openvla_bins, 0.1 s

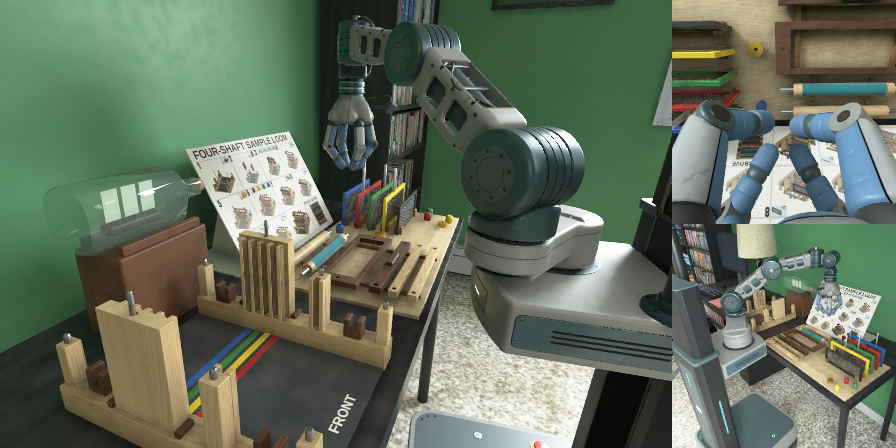R 34 -153 952, -2 94 33, -93 10 -35, 27, tips 0 -25 157, 21 0 156, 0 21 156, -21 0 156. Base. Camera 388, 2 -94 -33

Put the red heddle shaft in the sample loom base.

135 122 145 128 128 128 42 128 130 128 127 128 128 128 127 128 130 128 128 128 128 128
